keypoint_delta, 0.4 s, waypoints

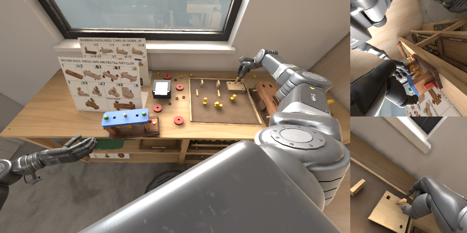R 449 517 679, 0 100 0, 4 0 100, 14, tips 15 26 124, 15 67 126, 7 43 74, -10 40 65, -21 39 59. L -387 489 195, 26 31 92, -95 -10 30, 59, tips 15 -10 124, 22 -84 125, 4 -84 125, -12 -85 122, -27 -86 109. Base. Head -27 55. Camera 603, 1 83 55, 100 -1 0

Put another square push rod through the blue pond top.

R500512500500500511499500489t500507500i501488500m500500500r500500500l501500500 L500500500496499501505500499t500499501i500501500m500500500r500500500l500500500 B500500500 E500500
